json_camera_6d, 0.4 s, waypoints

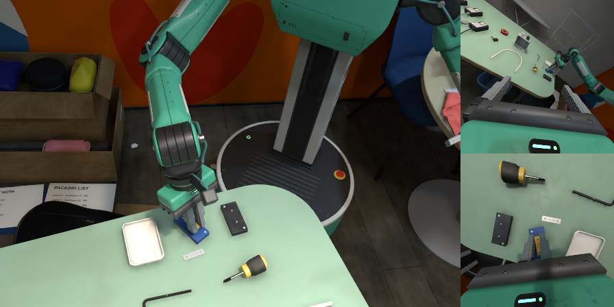R -71 144 912, 12 77 62, -70 51 -50, 11. L 423 31 774, -91 42 3, -41 -89 22, 110. Camera 828, 9 -65 -76
{"right": {"position": [-0.071, 0.144, 0.912], "rotation": [0.704, 0.377, -0.602, -0.701, 0.508, -0.501], "gripper": 0.011}, "left": {"position": [0.423, 0.031, 0.774], "rotation": [-0.118, -0.184, -0.976, -0.405, -0.888, 0.217], "gripper": 0.110}}

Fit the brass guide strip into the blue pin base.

{"right": {"position": [-0.071, 0.145, 0.914], "rotation": [0.704, 0.378, -0.602, -0.701, 0.507, -0.501], "gripper": 0.000}, "left": {"position": [0.423, 0.031, 0.774], "rotation": [-0.118, -0.186, -0.975, -0.405, -0.888, 0.218], "gripper": 0.110}}
